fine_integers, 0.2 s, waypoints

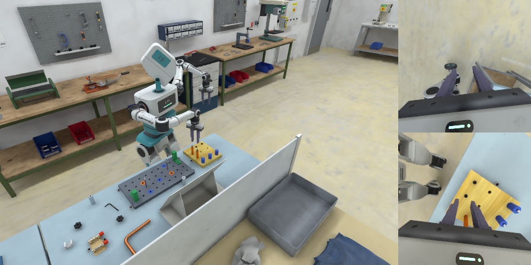R 400 6 96, -1 -1 -100, 99 14 -1, 37. L 202 470 183, 0 0 -100, 98 17 0, 50. Base. Camera 1252 -1160 1147, -47 68 -56, 83 56 -2
39966,591,9602,20559,23679,-231,3685,20159,47020,18298,20198,24048,15,5001,0,0,0

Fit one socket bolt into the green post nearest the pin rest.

40269,1430,7522,21263,23051,30,3685,20131,46986,18308,20191,24042,4,5001,0,-3,1
